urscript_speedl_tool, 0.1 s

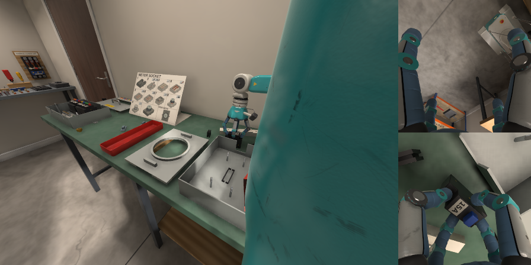R 159 303 513, -5 99 -11, -92 -1 39, 48, tips 0 -30 123, 20 0 123, 0 31 123, -19 0 123. L -470 -80 -70, 0 100 0, 50 0 87, 126, tips 0 73 123, 73 0 123, 0 -73 123, -73 0 123. Base. Head -60 30. Camera 367, 0 50 87, 100 0 0

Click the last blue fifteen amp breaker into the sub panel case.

speedl(in_tool([0.000, 0.000, 0.000, 0.00, 0.00, 0.00]), a=5) # right
rq_move(158) # right
set_thumb([0.000, 0.000, 0.000]) # right
set_index([-0.011, 0.000, 0.000]) # right
set_middle([0.000, 0.000, 0.000]) # right
set_ring([0.009, 0.000, 0.001]) # right
speedl(in_tool([0.000, 0.000, 0.000, 0.00, 0.00, 0.00]), a=5) # left
rq_move(0) # left
set_thumb([0.000, 0.000, 0.000]) # left
set_index([0.000, 0.000, 0.000]) # left
set_middle([0.000, 0.000, 0.000]) # left
set_ring([0.000, 0.000, 0.000]) # left
set_base([0.000, 0.000, 0.00])
set_head([0.00, 0.00])
